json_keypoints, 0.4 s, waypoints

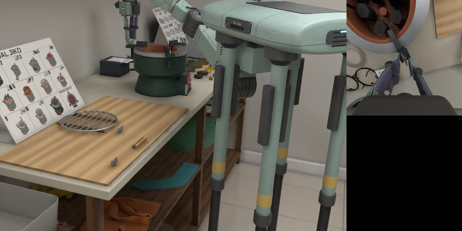R 819 164 240, 0 0 -100, -38 92 0, 21. Base. Camera -1031 949 606, 82 -45 -35, -47 -88 3
{"arm": {"points": [818.9, 164.5, 360.1, 826.6, 145.2, 240.1, 810.9, 183.0, 240.0]}, "base": [0.0, 0.0, 0.000]}

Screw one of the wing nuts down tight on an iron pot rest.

{"arm": {"points": [818.9, 164.6, 349.6, 828.0, 146.1, 229.6, 809.0, 182.5, 229.6]}}
